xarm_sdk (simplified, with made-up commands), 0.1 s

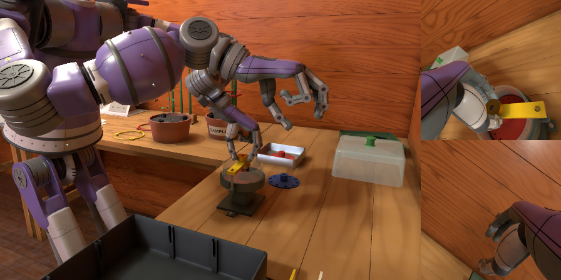R 665 -72 304, 46 9 -88, 87 17 47, 40, tips 15 20 124, 24 74 125, 6 74 125, -10 40 66. L 483 113 141, 0 0 -100, -89 -46 0, 23, tips 15 -26 125, 24 -64 125, 6 -64 125, -10 -41 63. Base. Camera 780 -630 434, -45 84 -30, 88 47 -1
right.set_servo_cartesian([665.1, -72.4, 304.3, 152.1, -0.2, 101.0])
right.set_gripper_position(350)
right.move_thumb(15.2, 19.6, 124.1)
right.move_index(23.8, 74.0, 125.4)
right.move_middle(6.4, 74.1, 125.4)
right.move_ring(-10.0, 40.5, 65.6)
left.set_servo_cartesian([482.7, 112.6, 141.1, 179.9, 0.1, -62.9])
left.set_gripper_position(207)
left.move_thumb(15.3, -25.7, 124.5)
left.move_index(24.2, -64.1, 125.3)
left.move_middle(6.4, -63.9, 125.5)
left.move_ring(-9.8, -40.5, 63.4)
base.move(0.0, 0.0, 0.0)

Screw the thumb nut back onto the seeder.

right.set_servo_cartesian([665.5, -72.5, 303.2, 152.2, -0.2, 101.0])
right.set_gripper_position(351)
right.move_thumb(15.3, 19.3, 124.1)
right.move_ring(-10.0, 40.3, 65.5)
left.set_servo_cartesian([482.8, 112.5, 141.1, 179.9, 0.1, -91.9])
left.set_gripper_position(72)
left.move_thumb(17.2, -50.3, 116.6)
left.move_index(21.8, -53.1, 121.3)
left.move_middle(5.2, -52.0, 120.5)
left.move_ring(-9.9, -40.5, 60.4)
base.move(-0.1, -0.1, 0.0)
